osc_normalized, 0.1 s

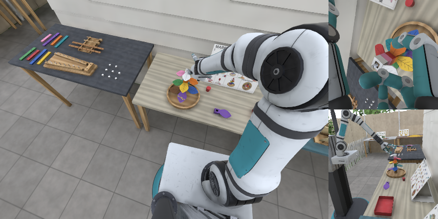R 620 130 1051, 66 -4 -75, -58 61 -55, 93, tips 0 -107 138, 35 -12 146, -12 -17 93, -22 30 147, -97 -31 140. Camera 5 202 1649, 47 11 -88, 23 -97 0

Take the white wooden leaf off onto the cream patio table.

[-0.051, 0.097, 0.030, 0.009, -0.073, -0.013, -0.18, 0.000, 0.000, 0.000, 0.000, 0.000, 0.000, 0.000, 0.000, 0.000, 0.000, 0.000, 0.000, 0.000, 0.000, 0.000]
